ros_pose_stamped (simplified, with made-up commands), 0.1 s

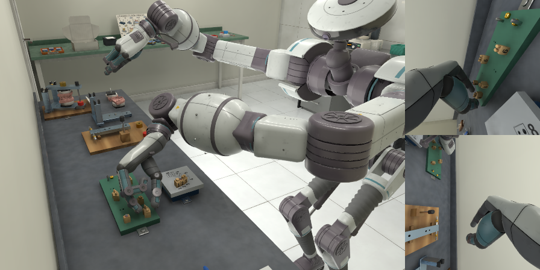R 807 -407 259, 54 -47 -70, 72 69 9, 10, tips 21 37 153, 23 80 155, 9 55 93. L 876 74 47, 6 71 -70, -100 -1 -9, 10, tips 21 -37 153, 23 -79 155, 9 -54 93. Base. Camera 1046 670 527, -43 -79 -44, -88 48 0
right_pose: {position: {x: 0.8067, y: -0.4069, z: 0.2594}, orientation: {x: 0.381, y: 0.841, z: -0.110, w: 0.368}}
right_gripper: {position: 0.0100}
right_thumb: {thumb_x: 0.0209, thumb_y: 0.0366, thumb_z: 0.1532}
right_index: {index_x: 0.0232, index_y: 0.0796, index_z: 0.1549}
right_middle: {middle_x: 0.0087, middle_y: 0.0545, middle_z: 0.0931}
left_pose: {position: {x: 0.8764, y: 0.0741, z: 0.0471}, orientation: {x: -0.666, y: 0.638, z: 0.244, w: 0.300}}
left_gripper: {position: 0.0095}
left_thumb: {thumb_x: 0.0214, thumb_y: -0.0366, thumb_z: 0.1529}
left_index: {index_x: 0.0235, index_y: -0.0789, index_z: 0.1547}
left_middle: {middle_x: 0.0087, middle_y: -0.0542, middle_z: 0.0931}
base: {forward: 0.0000, left: 0.0000, turn_left: 0.000}

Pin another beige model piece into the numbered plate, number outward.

right_pose: {position: {x: 0.8068, y: -0.4068, z: 0.2596}, orientation: {x: 0.381, y: 0.841, z: -0.110, w: 0.368}}
right_gripper: {position: 0.0103}
right_thumb: {thumb_x: 0.0210, thumb_y: 0.0365, thumb_z: 0.1532}
right_index: {index_x: 0.0228, index_y: 0.0796, index_z: 0.1547}
right_middle: {middle_x: 0.0086, middle_y: 0.0545, middle_z: 0.0932}
left_pose: {position: {x: 0.8764, y: 0.0741, z: 0.0371}, orientation: {x: -0.665, y: 0.638, z: 0.243, w: 0.301}}
left_gripper: {position: 0.0059}
left_thumb: {thumb_x: 0.0214, thumb_y: -0.0386, thumb_z: 0.1529}
left_index: {index_x: 0.0235, index_y: -0.0779, index_z: 0.1547}
left_middle: {middle_x: 0.0077, middle_y: -0.0542, middle_z: 0.0931}
base: {forward: 0.0002, left: 0.0001, turn_left: 0.000}
